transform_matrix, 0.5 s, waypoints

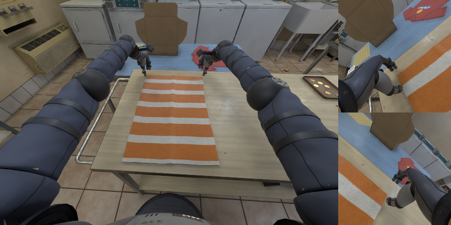R 831 -162 911, 13 6 -99, 98 17 14, 52, tips 15 13 124, 24 81 125, 6 80 125, -10 40 66, -22 39 60. L 809 178 908, -1 -8 -100, -99 14 0, 52, tips 15 -13 125, 23 -80 125, 6 -80 125, -10 -40 66, -22 -39 59. Base. Head 3 50. Camera 127 4 1335, 64 3 -77, 5 -100 0
right matrix: -0.177 0.976 0.128 0.831 0.983 0.170 0.062 -0.162 0.038 0.137 -0.990 0.911; gripper: 0.052; thumb: 0.015 0.013 0.124; index: 0.024 0.081 0.125; middle: 0.006 0.080 0.125; ring: -0.010 0.040 0.066; little: -0.022 0.039 0.060
left matrix: -0.144 -0.989 -0.013 0.809 -0.986 0.145 -0.081 0.178 0.082 0.001 -0.997 0.908; gripper: 0.052; thumb: 0.015 -0.013 0.125; index: 0.023 -0.080 0.125; middle: 0.006 -0.080 0.125; ring: -0.010 -0.040 0.066; little: -0.022 -0.039 0.059
base: 0.000 0.000 0.000
head: 0.054 0.874

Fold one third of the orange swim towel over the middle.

right matrix: -0.152 0.980 0.126 0.777 0.986 0.142 0.085 -0.165 0.065 0.137 -0.988 0.988; thumb: 0.015 0.012 0.125; little: -0.021 0.039 0.060
left matrix: -0.143 -0.982 0.126 0.773 -0.987 0.132 -0.090 0.190 0.072 -0.138 -0.988 0.987; index: 0.024 -0.080 0.126; little: -0.021 -0.039 0.059
